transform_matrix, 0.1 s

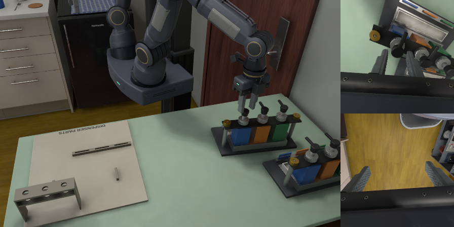R 250 -278 304, 0 0 -100, 0 100 0, 110. L -84 629 188, 0 1 -100, -100 2 0, 36. Base. Camera 510 1196 775, -37 -69 -62, -88 47 1
right matrix: -1.000 0.000 0.000 0.250 0.000 1.000 0.000 -0.278 0.000 0.000 -1.000 0.304; gripper: 0.110
left matrix: -0.021 -1.000 0.002 -0.084 -1.000 0.021 0.012 0.629 -0.012 -0.002 -1.000 0.188; gripper: 0.036
base: 0.000 0.000 0.000

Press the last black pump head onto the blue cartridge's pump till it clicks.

right matrix: -1.000 0.000 0.000 0.250 0.000 1.000 0.001 -0.279 0.000 0.001 -1.000 0.304
left matrix: -0.020 -1.000 0.002 -0.078 -1.000 0.020 0.013 0.611 -0.014 -0.002 -1.000 0.234
